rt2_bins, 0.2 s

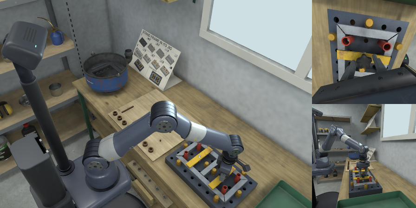R 508 -359 103, 0 0 -100, -90 -43 0, 51. Base. Camera -157 -660 1169, 46 56 -68, 78 -63 1

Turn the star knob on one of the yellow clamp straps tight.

0 128 128 128 128 129 137 229 128 128 128
